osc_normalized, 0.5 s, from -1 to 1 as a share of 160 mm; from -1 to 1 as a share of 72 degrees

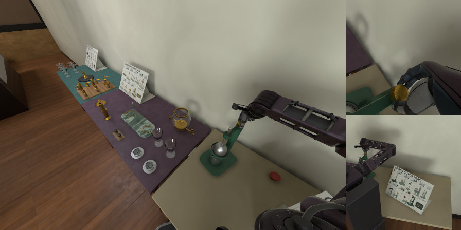R 429 -432 293, -6 6 -100, 75 -66 -8, 24, tips 12 19 104, 20 56 105, 5 56 105, -9 35 47, -18 35 42. Base. Head -14 43. Camera 131 -25 713, 71 -18 -68, -25 -97 0

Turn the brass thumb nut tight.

[0.000, 0.000, 0.000, 0.000, 0.000, 0.000, 0.17, -0.019, -0.132, 0.026, 0.006, 0.080, 0.018, 0.003, 0.086, 0.025, 0.002, 0.004, -0.007, 0.000, 0.000, 0.000, 0.000, 0.000, 0.000, 0.000, 0.000]
